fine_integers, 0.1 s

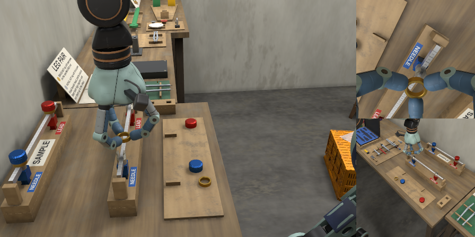R 588 -43 130, -1 0 -100, 98 -21 -1, 22, tips 0 -18 132, 16 10 131, -16 10 131. Camera 617 491 477, -21 -84 -50, -97 26 -3
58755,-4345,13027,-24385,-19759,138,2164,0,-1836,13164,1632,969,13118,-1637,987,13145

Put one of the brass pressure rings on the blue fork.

59669,-4722,12810,-24417,-19800,93,673,0,-1595,13053,1420,838,12971,-1391,782,13055
